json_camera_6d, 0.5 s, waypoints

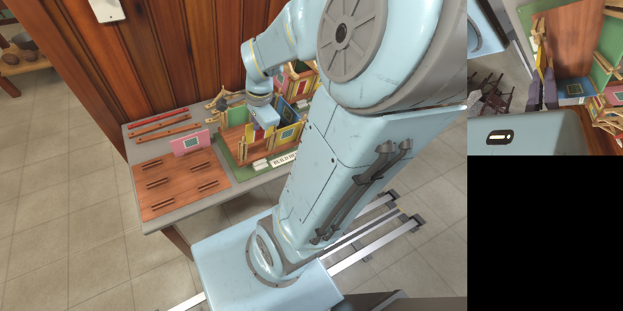R 60 -90 584, 0 58 81, -42 -74 53, 4. Base. Camera 611, 0 -58 -81
{"arm": {"position": [0.060, -0.090, 0.584], "rotation": [-0.908, 0.338, -0.249, -0.419, -0.738, 0.529], "gripper": 0.004}, "base": [0.000, 0.000, 0.000]}

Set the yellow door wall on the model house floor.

{"arm": {"position": [0.059, -0.051, 0.637], "rotation": [-0.908, 0.337, -0.248, -0.419, -0.738, 0.529], "gripper": 0.000}, "base": [0.000, 0.000, 0.000]}
